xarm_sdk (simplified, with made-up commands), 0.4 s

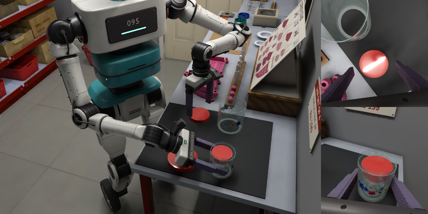R 595 81 44, 56 72 -41, 79 -61 0, 81. L 318 188 56, 0 0 -100, 23 -97 0, 112. Base. Camera 1070 -412 814, -69 38 -62, 51 86 -4
right.set_servo_cartesian([595.3, 80.7, 44.1, 180.0, -66.0, 52.4])
right.set_gripper_position(535)
left.set_servo_cartesian([318.0, 187.5, 55.7, 179.9, -0.2, 13.2])
left.set_gripper_position(744)
base.move(0.0, 0.0, 0.0)

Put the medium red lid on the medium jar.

right.set_servo_cartesian([595.3, 80.8, 43.1, 180.0, -66.0, 52.4])
right.set_gripper_position(457)
left.set_servo_cartesian([318.5, 188.5, 23.2, 180.0, 0.0, 13.1])
left.set_gripper_position(478)
base.move(-0.2, 0.0, 0.0)
